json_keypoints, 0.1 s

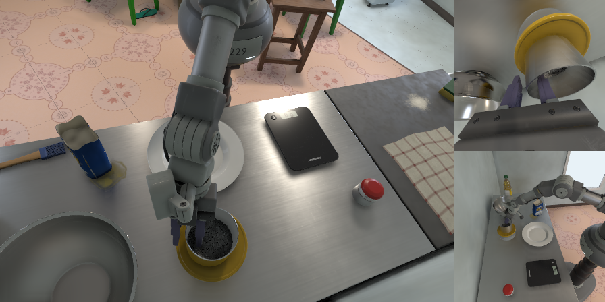R 692 -320 118, 42 -14 -90, 36 93 2, 34. Camera 834 -359 664, -48 28 -83, 33 94 12
{"arm": {"points": [641.6, -303.1, 225.8, 682.2, -345.0, 117.6, 701.8, -295.0, 118.9]}}

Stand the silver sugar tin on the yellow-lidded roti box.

{"arm": {"points": [641.8, -302.5, 226.4, 682.2, -344.9, 118.3, 701.8, -294.9, 119.3]}}
